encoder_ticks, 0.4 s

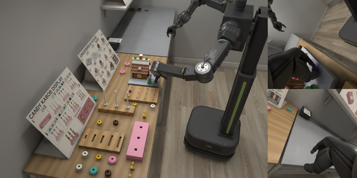R joints 97 38 -110 119 50 -81 105, 500 -116 163, 0 0 -100, 97 -26 0, 20, tips 13 17 105, 13 62 106, 5 36 62, -8 34 56, -18 33 50. L joints 21 64 -34 89 -74 64 83, 460 341 37, 25 -3 -97, 5 100 -2, 5, tips 13 -26 104, 13 -51 105, 6 -37 56, -8 -35 50, -18 -34 45. Torso joints 739. Base. Camera 79 1582 969, 32 -72 -62, -92 -40 -1
3157,2477,798,3408,2620,1131,3240,20,13,17,105,13,62,106,5,36,62,-8,34,56,-18,33,50,2292,2781,1664,3059,1201,2780,2992,5,13,-26,104,13,-51,105,6,-37,56,-8,-35,50,-18,-34,45,739,0,0,2048

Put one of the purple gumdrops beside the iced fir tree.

3157,2476,798,3408,2620,1130,3240,20,13,17,105,13,62,106,5,36,62,-8,34,56,-18,33,50,2291,2779,1663,3057,1200,2778,2989,0,13,-29,104,13,-49,105,6,-37,56,-8,-35,49,-17,-34,45,739,0,0,2048
